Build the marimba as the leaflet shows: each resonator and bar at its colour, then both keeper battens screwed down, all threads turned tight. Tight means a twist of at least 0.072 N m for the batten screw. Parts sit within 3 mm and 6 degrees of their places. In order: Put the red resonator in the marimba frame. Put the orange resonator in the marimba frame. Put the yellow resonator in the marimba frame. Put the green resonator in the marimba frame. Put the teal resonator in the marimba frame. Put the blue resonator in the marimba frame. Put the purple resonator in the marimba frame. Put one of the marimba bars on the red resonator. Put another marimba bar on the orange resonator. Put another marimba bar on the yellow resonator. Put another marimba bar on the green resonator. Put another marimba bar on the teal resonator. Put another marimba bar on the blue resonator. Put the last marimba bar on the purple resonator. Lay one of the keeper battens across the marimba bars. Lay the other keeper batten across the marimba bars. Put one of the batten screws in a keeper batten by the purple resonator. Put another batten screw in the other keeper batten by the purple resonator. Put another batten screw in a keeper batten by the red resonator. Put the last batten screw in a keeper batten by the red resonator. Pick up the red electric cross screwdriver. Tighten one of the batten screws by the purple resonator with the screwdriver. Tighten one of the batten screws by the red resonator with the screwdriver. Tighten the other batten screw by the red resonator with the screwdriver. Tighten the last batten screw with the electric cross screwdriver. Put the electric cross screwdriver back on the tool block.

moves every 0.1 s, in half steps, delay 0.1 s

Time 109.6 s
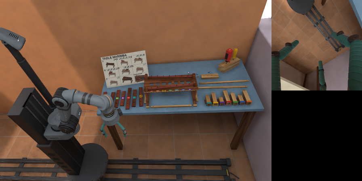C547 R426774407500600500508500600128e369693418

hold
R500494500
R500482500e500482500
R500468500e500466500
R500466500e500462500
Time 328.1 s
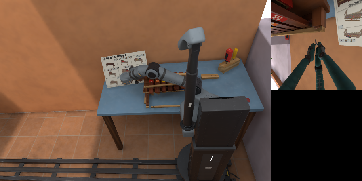C547 R484774554559526576429561534011e491729484

R462502456545496502500
R473514468534496501500
R486524483518496499500
R496528496506498500500
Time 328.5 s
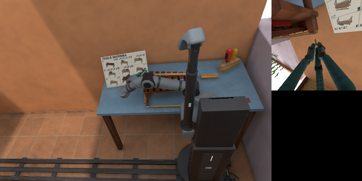C547 R477776547556506582427551546011e484740477

R501518501
R501506501
hold
hold
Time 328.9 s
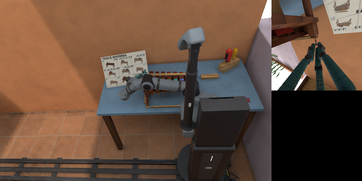C547 R477779547556506582427550546011e483741477

hold
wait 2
R500504500497500494500
R500506500496500490500
R499508501
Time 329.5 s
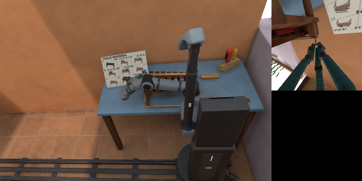C547 R478779547557506582428553546011e483742477

R497506500
R500504500
hold
R500502500
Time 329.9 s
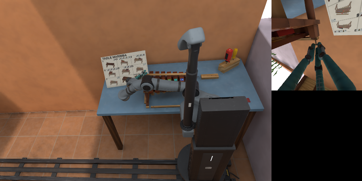C547 R477780547557505582429554545011e483743477

hold
hold
hold
hold
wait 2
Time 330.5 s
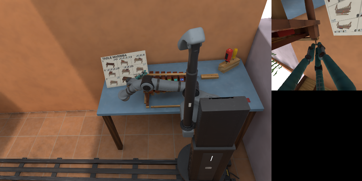C547 R477780547557505582429554545011e483743477

hold
R500502500
R500506500
R500508500
R501508501
R501508501
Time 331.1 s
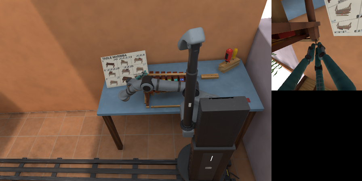C547 R477782547557505582429554545011e483744477

R500508500
R499506499
hold
hold
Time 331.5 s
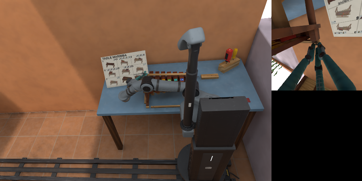C547 R477783547557505582429554545011e482745477

hold
R501500501500500500510
R500500500500500500507
R500500500
hold
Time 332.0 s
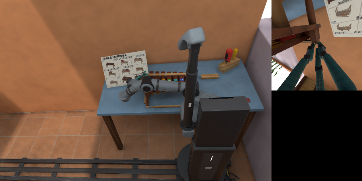C547 R477783547557505582429554545018e482745477

R496498496
R491490487
R487480480
R485470478
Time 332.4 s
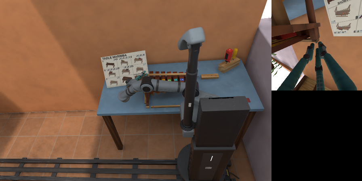C547 R476781545557505582429554545018e482744475

R489472483
hold
hold
hold
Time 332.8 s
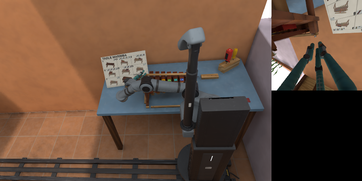C547 R474777543557505582429554545018e481742473

hold
R511498509496504501489
R526494522489510505500
R550492538478518509500
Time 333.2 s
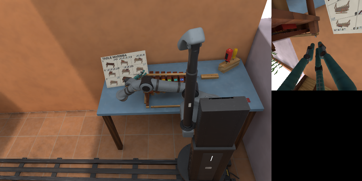C547 R477777545559509580430555546011e482740476

R571492549470524515500
R589492560463528519500
R600494566458530520500
R608502569458528520500
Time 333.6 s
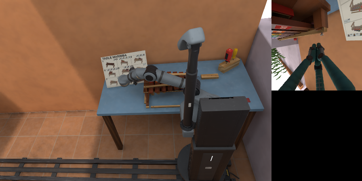C547 R495775556570536561432558545005e494727492

R612512567460524518500
R614520566466520516500
R613528562470518515500
R614538555471516510500
